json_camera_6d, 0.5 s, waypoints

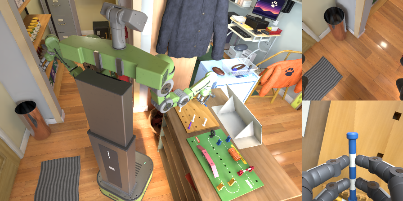R 418 7 1456, -6 70 71, -82 37 -43, 5, tips 18 -10 146, 18 11 146, -18 10 146, -18 -11 146. L -744 -272 1319, -46 40 79, 56 -56 61, 126, tips 18 74 147, 18 -74 147, -18 -74 147, -18 74 147. Base. Camera 1093, 6 -71 -70
{"right": {"position": [0.418, 0.007, 1.456], "rotation": [0.564, 0.609, -0.558, -0.824, 0.367, -0.432], "gripper": 0.005, "thumb": [0.018, -0.010, 0.146], "index": [0.018, 0.011, 0.146], "middle": [-0.018, 0.010, 0.146], "ring": [-0.018, -0.011, 0.146]}, "left": {"position": [-0.744, -0.272, 1.319], "rotation": [-0.686, -0.726, -0.034, 0.559, -0.557, 0.614], "gripper": 0.126, "thumb": [0.018, 0.074, 0.147], "index": [0.018, -0.074, 0.147], "middle": [-0.018, -0.074, 0.147], "ring": [-0.018, 0.074, 0.147]}, "base": [0.000, 0.000, 0.000]}

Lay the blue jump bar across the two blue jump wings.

{"right": {"position": [0.468, 0.100, 1.321], "rotation": [0.937, 0.283, -0.203, -0.343, 0.647, -0.681], "gripper": 0.000, "thumb": [0.018, -0.002, 0.142], "index": [0.018, 0.000, 0.141], "middle": [-0.018, -0.002, 0.141], "ring": [-0.018, 0.001, 0.141]}, "left": {"position": [-0.744, -0.272, 1.319], "rotation": [-0.687, -0.726, -0.033, 0.559, -0.557, 0.614], "gripper": 0.126, "thumb": [0.018, 0.074, 0.147], "index": [0.018, -0.074, 0.147], "middle": [-0.018, -0.074, 0.147], "ring": [-0.018, 0.074, 0.147]}, "base": [0.000, 0.000, 0.000]}
